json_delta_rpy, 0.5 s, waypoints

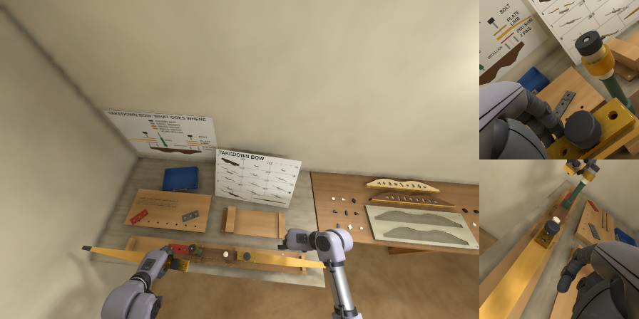R 304 -217 146, 0 1 -100, 13 99 1, 29, tips 16 16 108, 24 76 109, 5 43 74, -11 40 66, -27 38 59. L 245 285 174, 0 0 -100, -99 15 0, 33, tips 15 -24 124, 23 -71 125, 5 -71 125, -12 -43 56, -28 -40 51. Base. Head 0 58. Camera 229 0 968, 53 0 -85, 0 -100 0

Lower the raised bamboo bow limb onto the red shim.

{"right": {"position": {"x": 0.0, "y": -0.9, "z": 0.1}, "rotation": {"roll": -0.1, "pitch": 0.0, "yaw": 0.0}, "thumb": {"thumb_x": 0.1, "thumb_y": -0.8, "thumb_z": 0.0}, "index": {"index_x": 0.2, "index_y": 0.0, "index_z": 0.0}, "middle": {"middle_x": 0.0, "middle_y": 0.0, "middle_z": 0.1}, "ring": {"ring_x": 0.0, "ring_y": 0.0, "ring_z": 0.1}, "little": {"little_x": -0.3, "little_y": -0.1, "little_z": 0.1}}, "left": {"position": {"x": 68.4, "y": 20.3, "z": -22.1}, "rotation": {"roll": -0.1, "pitch": -0.4, "yaw": 2.6}, "grip": 0.19, "thumb": {"thumb_x": 2.0, "thumb_y": -20.9, "thumb_z": -6.0}, "index": {"index_x": 0.0, "index_y": 9.9, "index_z": -2.0}, "middle": {"middle_x": 0.0, "middle_y": 10.1, "middle_z": -3.1}, "ring": {"ring_x": 0.1, "ring_y": 0.0, "ring_z": -0.1}, "little": {"little_x": 0.2, "little_y": -0.1, "little_z": -0.1}}, "base": {"forward": -0.1, "left": -0.1, "turn_left": 0.0}}
